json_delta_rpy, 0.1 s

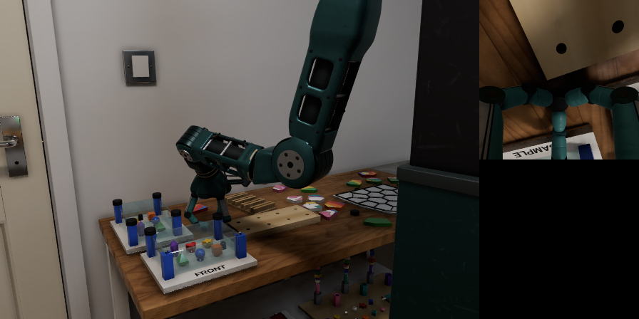R 456 32 5, 1 0 -100, -50 87 0, 18, tips 0 -18 135, 15 9 136, -15 9 136. Base. Camera -283 516 381, 77 -60 -22, -62 -78 -3

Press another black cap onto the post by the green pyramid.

{"arm": {"position": {"x": 0.0, "y": 0.0, "z": 1.1}, "grip": 0.02}}
